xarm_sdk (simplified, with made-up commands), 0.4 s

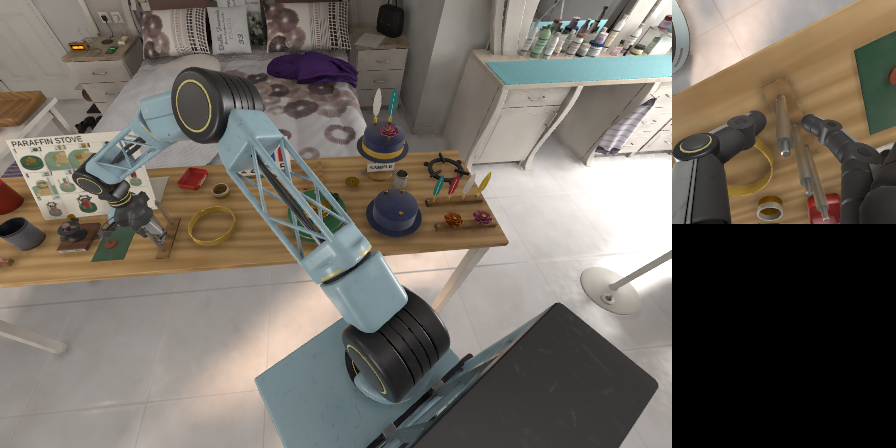R 802 352 98, 5 3 -100, 84 55 6, 40, tips 0 -33 176, 30 124 157, 0 31 178, -30 125 157. Base. Camera 2 161 870, 50 -35 -79, -57 -82 0
arm.set_servo_cartesian([802.4, 351.7, 97.8, 176.8, -0.1, 123.2])
arm.set_gripper_position(224)
arm.move_thumb(0.0, -32.8, 175.8)
arm.move_index(30.3, 124.4, 156.7)
arm.move_middle(0.0, 30.6, 178.4)
arm.move_ring(-30.3, 124.9, 156.8)
base.move(0.0, 0.0, 0.0)

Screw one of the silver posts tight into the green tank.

arm.set_servo_cartesian([802.0, 351.5, 97.0, 176.8, -0.1, 123.2])
arm.set_gripper_position(153)
arm.move_thumb(0.0, -26.4, 175.8)
arm.move_index(30.3, 123.8, 157.5)
arm.move_middle(0.0, 22.9, 178.4)
arm.move_ring(-30.3, 124.9, 156.9)
